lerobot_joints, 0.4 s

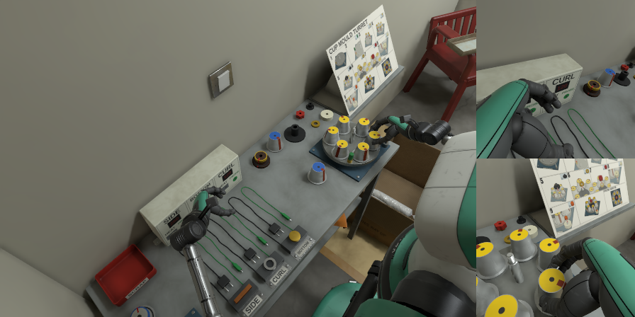R joints -47 27 46 128 42 -44 59, 331 -487 89, 53 30 -79, 55 -84 4, 35, tips 17 20 124, 24 69 125, 7 72 125, -10 43 56, -22 42 51. L joints 49 38 -42 86 88 -57 17, 555 71 163, -25 -66 -71, -94 35 0, 54, tips 15 -12 125, 24 -81 126, 7 -81 125, -10 -40 66, -22 -39 59. Torso joints 323. Base. Camera 145 384 1000, 45 -43 -78, -77 -63 -10
{"right_j1.pos": -46.9, "right_j2.pos": 26.7, "right_j3.pos": 45.6, "right_j4.pos": 128.4, "right_j5.pos": 41.5, "right_j6.pos": -43.7, "right_j7.pos": 59.2, "right_grip.pos": 37, "right_thumb_x.pos": 16.8, "right_thumb_y.pos": 20.4, "right_thumb_z.pos": 124.3, "right_index_x.pos": 24.5, "right_index_y.pos": 69.4, "right_index_z.pos": 125.3, "right_middle_x.pos": 6.5, "right_middle_y.pos": 71.9, "right_middle_z.pos": 125.4, "right_ring_x.pos": -10.2, "right_ring_y.pos": 42.7, "right_ring_z.pos": 55.9, "right_little_x.pos": -21.8, "right_little_y.pos": 41.7, "right_little_z.pos": 50.9, "left_j1.pos": 48.5, "left_j2.pos": 37.6, "left_j3.pos": -41.7, "left_j4.pos": 85.6, "left_j5.pos": 88.2, "left_j6.pos": -56.7, "left_j7.pos": 17.2, "left_grip.pos": 57, "left_thumb_x.pos": 15.0, "left_thumb_y.pos": -11.8, "left_thumb_z.pos": 124.6, "left_index_x.pos": 23.7, "left_index_y.pos": -80.8, "left_index_z.pos": 125.6, "left_middle_x.pos": 6.7, "left_middle_y.pos": -81.4, "left_middle_z.pos": 125.0, "left_ring_x.pos": -10.0, "left_ring_y.pos": -40.2, "left_ring_z.pos": 65.7, "left_little_x.pos": -21.6, "left_little_y.pos": -39.4, "left_little_z.pos": 59.3, "t1.pos": 322.7, "forward.pos": 0.0, "left.pos": 0.0, "turn_left.pos": 0.0}

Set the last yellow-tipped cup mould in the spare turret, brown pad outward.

{"right_j1.pos": -46.9, "right_j2.pos": 26.6, "right_j3.pos": 45.7, "right_j4.pos": 128.8, "right_j5.pos": 41.3, "right_j6.pos": -44.0, "right_j7.pos": 59.4, "right_grip.pos": 40, "right_thumb_x.pos": 17.3, "right_thumb_y.pos": 18.1, "right_thumb_z.pos": 124.4, "right_index_x.pos": 24.5, "right_index_y.pos": 70.5, "right_index_z.pos": 125.3, "right_middle_x.pos": 6.6, "right_middle_y.pos": 72.8, "right_middle_z.pos": 125.3, "right_ring_x.pos": -10.7, "right_ring_y.pos": 42.2, "right_ring_z.pos": 56.2, "right_little_x.pos": -21.2, "right_little_y.pos": 41.2, "right_little_z.pos": 51.4, "left_j1.pos": 48.5, "left_j2.pos": 37.6, "left_j3.pos": -41.7, "left_j4.pos": 85.6, "left_j5.pos": 88.2, "left_j6.pos": -56.7, "left_j7.pos": 17.2, "left_grip.pos": 57, "left_thumb_x.pos": 15.0, "left_thumb_y.pos": -11.1, "left_thumb_z.pos": 124.6, "left_index_x.pos": 23.6, "left_index_y.pos": -80.9, "left_index_z.pos": 125.6, "left_middle_x.pos": 6.6, "left_middle_y.pos": -81.5, "left_middle_z.pos": 125.0, "left_ring_x.pos": -10.1, "left_ring_y.pos": -40.3, "left_ring_z.pos": 65.8, "left_little_x.pos": -21.2, "left_little_y.pos": -39.7, "left_little_z.pos": 58.4, "t1.pos": 322.5, "forward.pos": 0.0, "left.pos": 0.1, "turn_left.pos": 0.0}
